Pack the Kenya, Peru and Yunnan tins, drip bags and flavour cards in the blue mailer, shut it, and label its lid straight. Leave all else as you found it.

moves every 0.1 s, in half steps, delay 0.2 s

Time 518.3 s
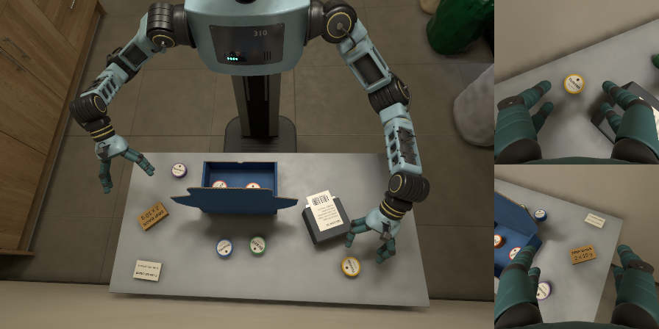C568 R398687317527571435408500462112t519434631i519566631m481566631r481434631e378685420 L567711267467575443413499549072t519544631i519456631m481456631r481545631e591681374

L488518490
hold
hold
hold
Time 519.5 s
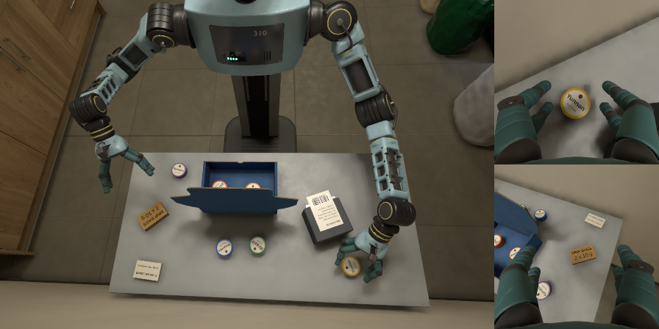C568 R398687317527571435408500462112t519434631i519566631m481566631r481434631e378685420 L562725257465574443415500553072t519544631i519456631m481456631r481545631e581682365

L496526496
L498518498
hold
hold
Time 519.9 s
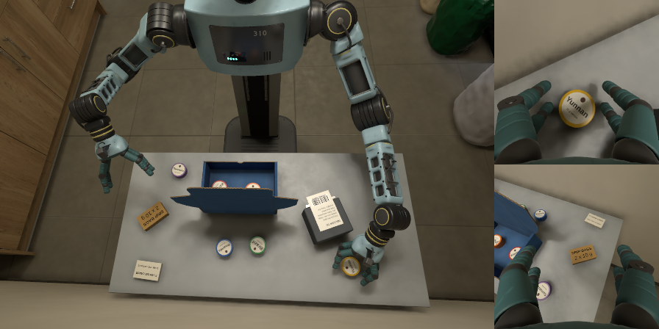C568 R398687317527571435408500462112t519434631i519566631m481566631r481434631e378685420 L562730255464574443415500553072t519544631i519456631m481456631r481545631e577682363

hold
hold
R500518490502494500500t500503501i500496501m500496501r500504501 Lt500489500i500512500m500512500r500489500
R500542476502488500500t500506502i500490503m500490503r500510503
R502576456504480502500t500502501i500497501m500497501r500503501 Lt500490500i500511500m500511500r500489500
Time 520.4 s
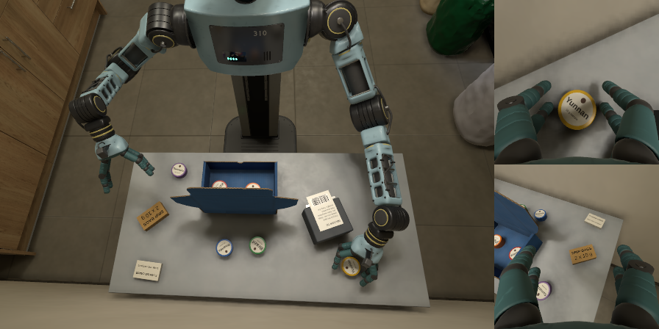C568 R398687317527571435408500461112t519434631i519566631m481566631r481434631e378685420 L562731254465574443415500553071t519544631i519456631m481456631r481544631e576682362

R501600444504476502500t500499499i500502499m500502499r500498499 Li500505500m500505500r500496500
R501616436504472504500 Lt500499500i500501500m500501500
R501620436504472504500 L500498502t500497499i500505499m500507499r500493499
R501604444502474504500 Lt500493498i500510498m500512498r500488498
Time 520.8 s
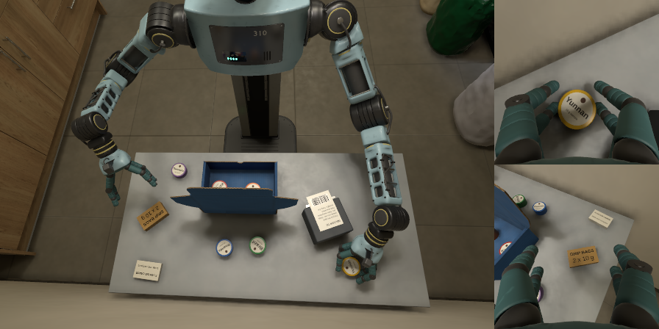C568 R398700310534572440413501451109t519437632i519562632m481562632r481438632e377684416 L562731254465574443415500553048t519532632i519468631m481466631r481535632e576682362

R502580458502480502500 Lt500492498i500512497m500514497r500486497
R502548476 Lt500502501i500497501m500502500r500497500
R502522490 L500494504t500505501m500502500r500496500
L500480504m500503500
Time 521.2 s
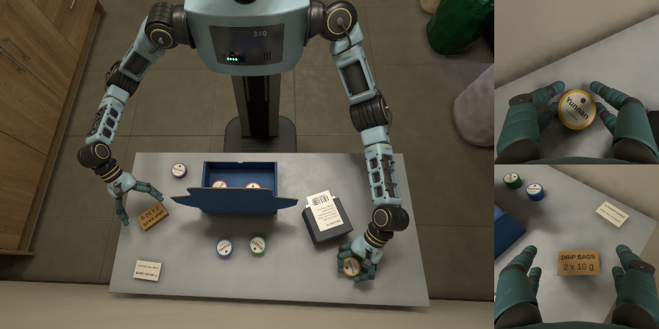C568 R398716300541574447420501440112t519436631i519564631m481564631r481436631e379686407 L562731254465574443415500553032t519525630i519477629m481467631r481534631e576682362

L504460508500502500500r500495499
L512432518500506500500m500505499r500494499
L520412534498510500500m500506499
L533406560498514502500r500494499
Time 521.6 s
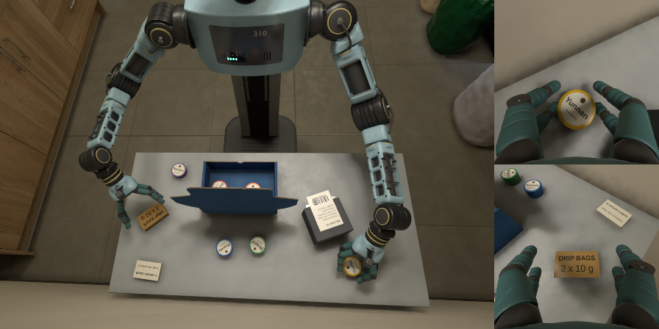C568 R398718300541574447421500439112t519436631i519564631m481564631r481436631e380687405 L562728255465574443415500553045t519531631i519469631m481466631r481534631e577682363

L539410584498516502500m500507499r500493499
L539424608498518502500e583494583
L529436620498520502500m500508499r500492499
L509450630500520502500
